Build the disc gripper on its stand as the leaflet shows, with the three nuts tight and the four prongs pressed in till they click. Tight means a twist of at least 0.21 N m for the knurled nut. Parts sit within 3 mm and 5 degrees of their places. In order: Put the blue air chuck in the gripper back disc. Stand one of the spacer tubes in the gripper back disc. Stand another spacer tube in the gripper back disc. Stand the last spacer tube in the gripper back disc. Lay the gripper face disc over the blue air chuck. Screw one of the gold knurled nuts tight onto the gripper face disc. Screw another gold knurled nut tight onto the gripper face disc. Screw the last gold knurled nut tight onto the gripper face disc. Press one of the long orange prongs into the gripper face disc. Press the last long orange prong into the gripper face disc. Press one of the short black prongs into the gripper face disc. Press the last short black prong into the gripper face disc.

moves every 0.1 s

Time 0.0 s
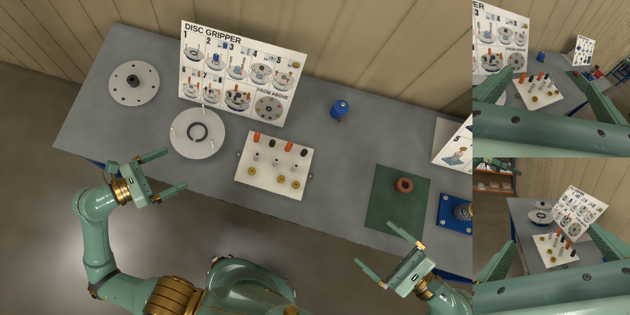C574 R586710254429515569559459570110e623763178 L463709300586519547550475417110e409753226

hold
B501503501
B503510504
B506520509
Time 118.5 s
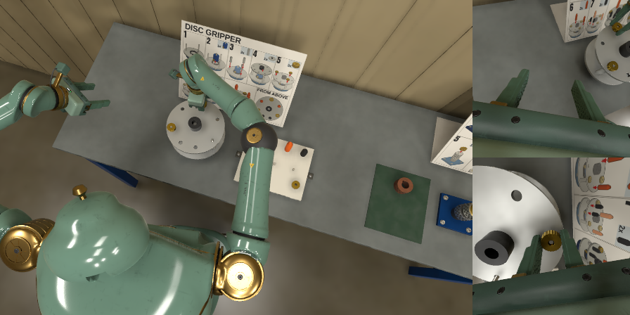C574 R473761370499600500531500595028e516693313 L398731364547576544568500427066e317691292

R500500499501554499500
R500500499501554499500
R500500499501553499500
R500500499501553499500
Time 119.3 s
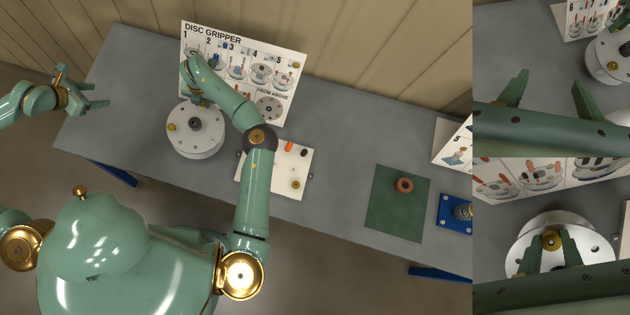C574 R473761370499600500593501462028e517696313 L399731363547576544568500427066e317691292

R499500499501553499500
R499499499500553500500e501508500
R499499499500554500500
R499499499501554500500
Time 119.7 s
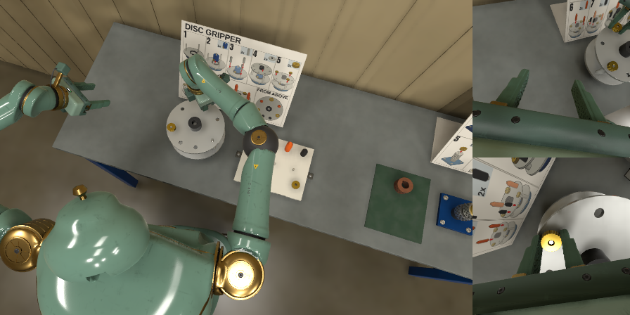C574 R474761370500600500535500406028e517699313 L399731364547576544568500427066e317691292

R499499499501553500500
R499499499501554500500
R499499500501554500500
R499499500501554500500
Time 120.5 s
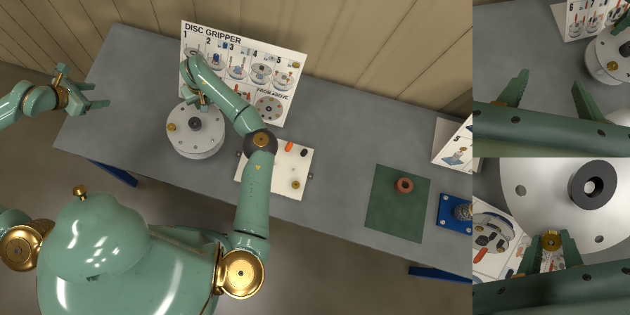C574 R474761370499600499409499458028e517703313 L399731363547576544568500427066e317691292

hold
hold
R499499500501500499510
hold
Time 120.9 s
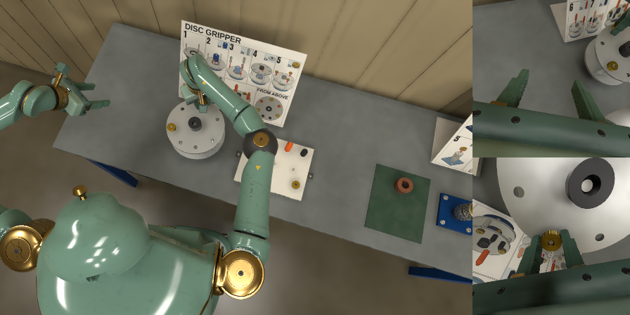C574 R473761370500600499409499459039e517703313 L399731363547576544568500427066e317691292

hold
hold
R501500499500496500500
R500500499500477500500
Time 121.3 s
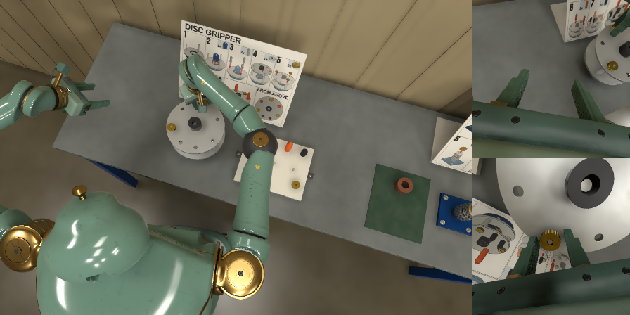C574 R473761370500600500410500457038e517703313 L398731363547576544568500427066e317691292

R500499500500457501500
R500499500499448501500
R500499499499446500500
R500499499500446500500
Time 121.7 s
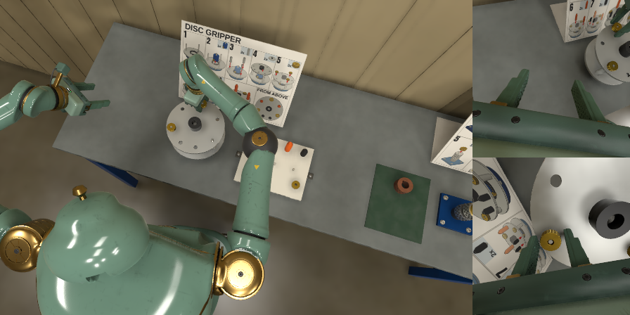C574 R473761370500600500462499408038e517700313 L398731363547576544568500427066e317691292

R500500500500446500500
R501499500500447500500
R500499499499446500500
R500500499499447500500
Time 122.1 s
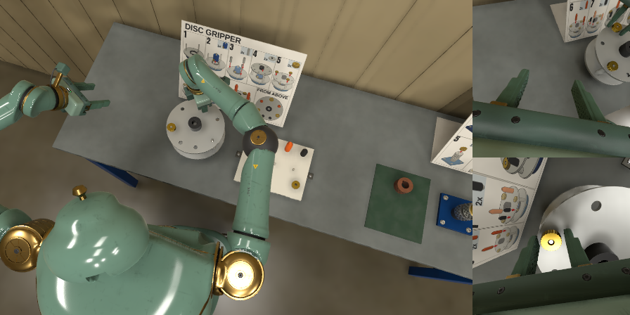C574 R473761370500600500542500409038e517698313 L398731363547576544568500427066e317691292

R500499500500447500500
R500499500500446500500
R500500499499446501500
R501500500499447501500
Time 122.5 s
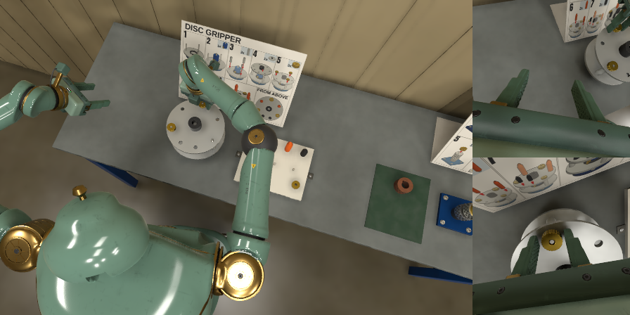C574 R473761370500600500595500469038e516696313 L398731363547576544568500427066e317691292

R501499500500447500500
R500499499500446500500
R500499499499447500500
R500500500499447500500
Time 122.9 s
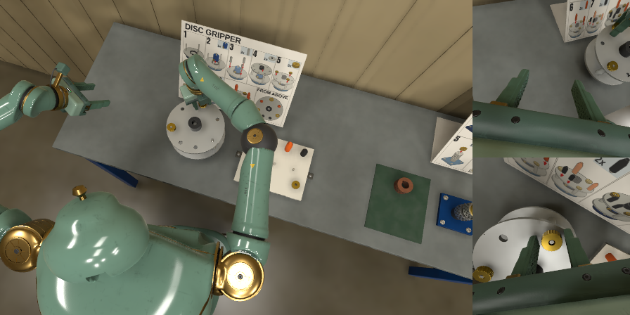C574 R473761370500600500588500548038e516694313 L398731363547576544568500427066e317691292

R500500500500446501500
R500499499500446501500
R501499499499446500500
R500499500499446500500
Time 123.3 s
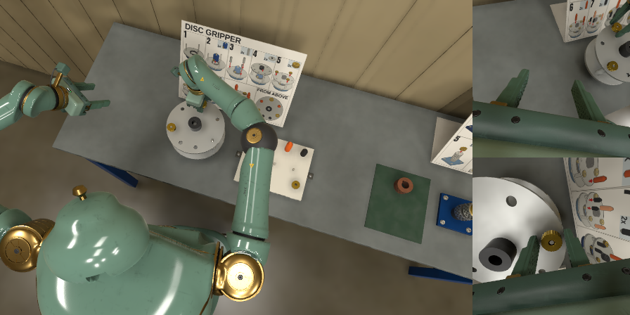C574 R473761370500600500524500597038e515693313 L398731363547576544568500427066e317691292

R500499500499447500500
R500500499500447500500
R500500499500446501500
R500499500499446501500
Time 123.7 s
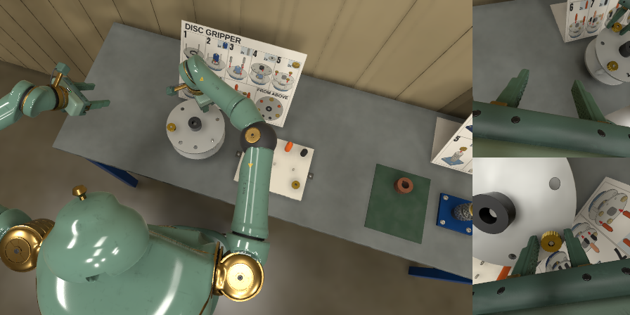C574 R473761370500600500445499584038e515692313 L398731363547576544568500427066e317691292

R500499500499447500500
R500499499499447500500
R500499499499450500500
R500500500500469500500
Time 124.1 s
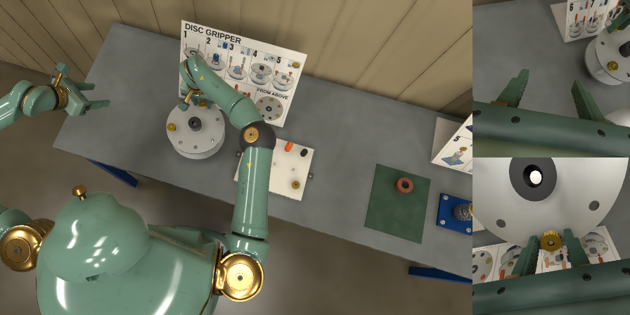C574 R473761370500600500402500519038e515691313 L398731363547576544568500427066e317691292

R500500500500490500500
hold
R500500499500500500481
hold
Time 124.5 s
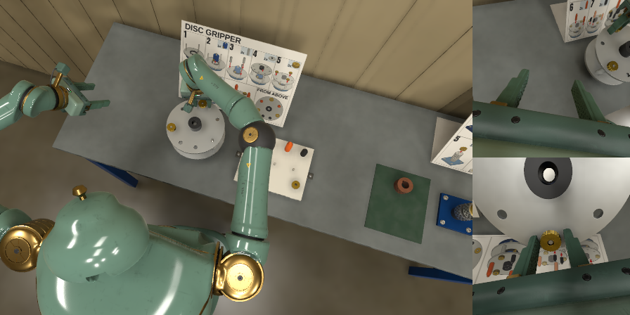C574 R473761370500600500400500510029e515691313 L398731363547576544568500427066e317691292

R500499499
hold
R500499499500504500500
R500499499500523500500
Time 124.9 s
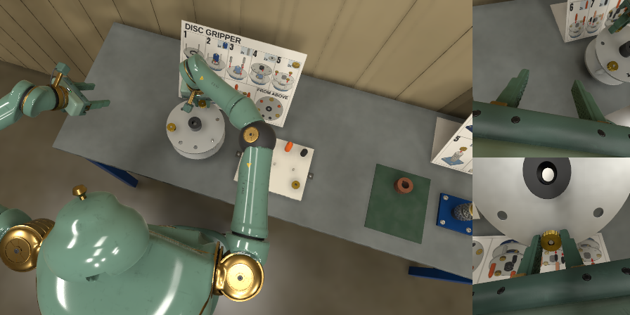C574 R473761370500600500401500517028e515691313 L398731364547576544568500427066e317691292

R500499499501543500500
R500499499501552500500
R500499499501554500500
R500499499501554499500e502505500
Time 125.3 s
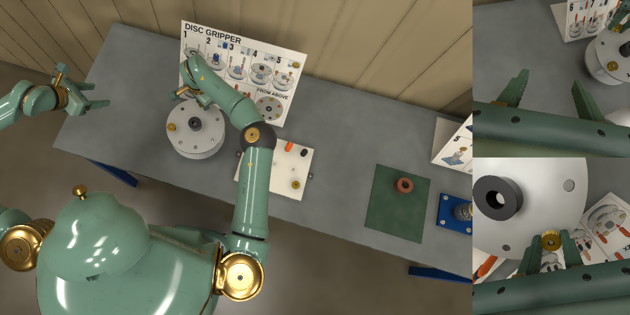C574 R473761370500600500442500582028e515692313 L398731364547576544568500427066e317691292

R500499499501553499500
R500499499501553500500
R499499499501554500500
R499499499501554500500
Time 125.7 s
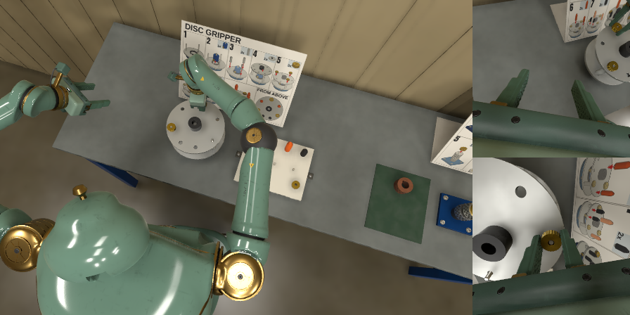C574 R473761370500600499521501598028e516694313 L399731364547576544568500427066e317692292

R499499499501554500500
R500499499501554499500
R500499499501554499500
R499499500501553499500
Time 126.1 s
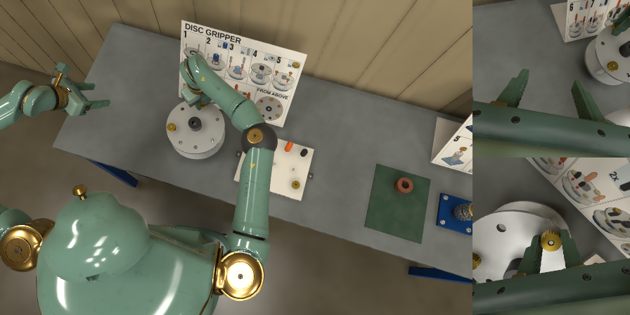C574 R473761370499600499586501551028e516695313 L398731364547576544568500427066e317692292

R499499500501553499500
R499499500502553499500
R500499500502554499500
R500499500501554499500
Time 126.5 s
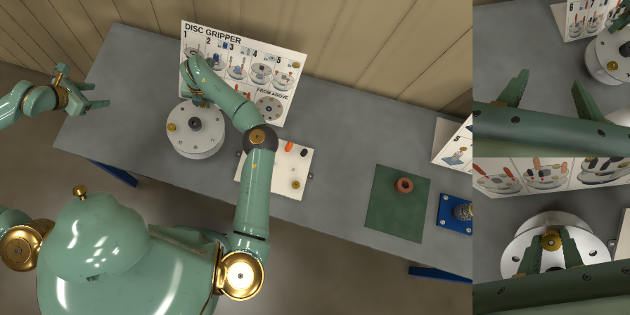C574 R473761370499600500596501472028e517696313 L398731363547576544568500427066e317692292

R499499500501554499500
R499499500501554499500
R499499499500553499500
R499499499500553499500
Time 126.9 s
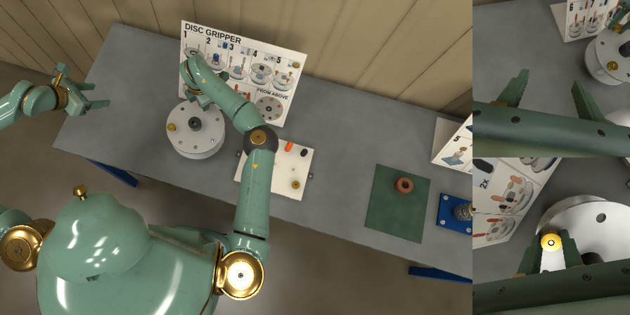C574 R473761370499600500545500411028e517698313 L399731363547576544568500427066e317692292

R499499499500554499500
R499499500501554500500
R499499500501553500500
R499499500501553500500
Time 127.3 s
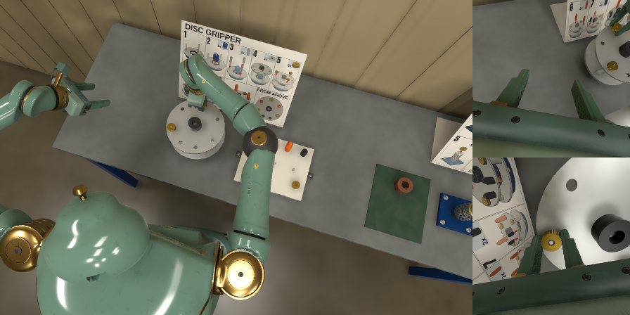C574 R473761370500600500465499406028e517700313 L399731363547576544568500427066e317692292

R499499500501554500500
R499499500501554500500
R499499499501550499500
R499499499501531499500
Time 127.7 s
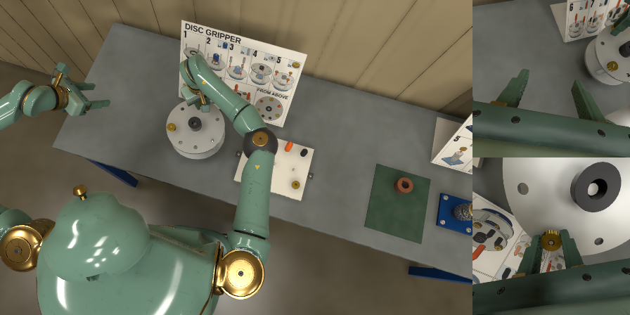C574 R474761370499600499410499456028e517702313 L399731364547576544568500427066e317692292

hold
hold
R499499499501500500500
hold
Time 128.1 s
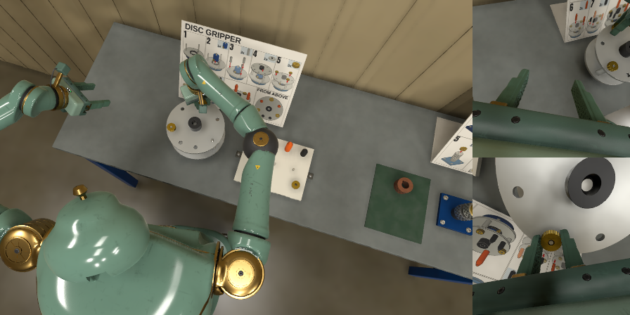C574 R474761370499600500408499460028e517702313 L399731364547576544568500427066e317692292

hold
R499499499500499500510
hold
hold
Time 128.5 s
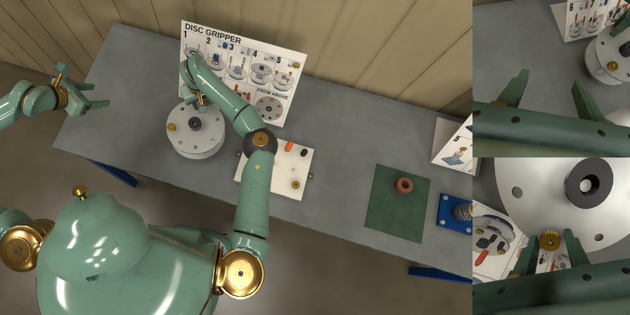C574 R473761370499600500409499459038e517702313 L398731363547576544568500427066e317692292

R500500500
R501500500500496500500
R500500500500477500500
R500499499500457500500
